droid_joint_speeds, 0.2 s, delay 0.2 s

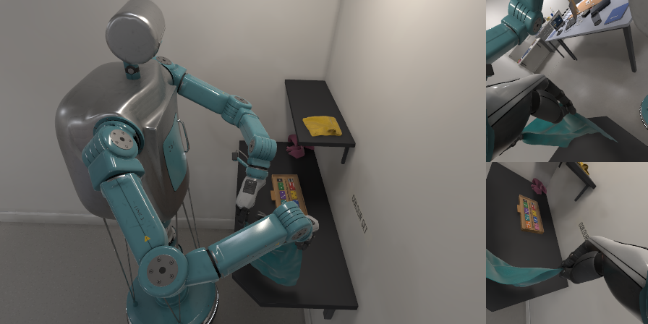R joints 49 51 -43 93 76 -65 -19, 515 -267 263, 0 0 -100, 69 72 0, 0, tips 14 44 124, 22 49 125, 4 49 126. L joints 70 -5 -78 77 83 -65 -33, 354 -174 263, 0 0 -100, 29 96 0, 0, tips 9 -53 118, 20 -40 120, 11 -60 128. Torso joints 428. Base. Camera 345 -793 961, 0 79 -61, 100 2 3

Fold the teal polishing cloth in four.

[0.05, -0.04, 0.00, -0.13, 0.04, -0.02, -0.10, 1.00, 0.000, 0.000, 0.000, 0.000, 0.000, 0.000, 0.000, 0.000, 0.000, 0.12, 0.06, -0.17, 0.08, 0.14, 0.14, 0.06, 1.00, 0.000, 0.000, 0.000, 0.000, 0.000, 0.000, 0.000, 0.000, 0.000, 0.006, 0.000, 0.000, 0.00]
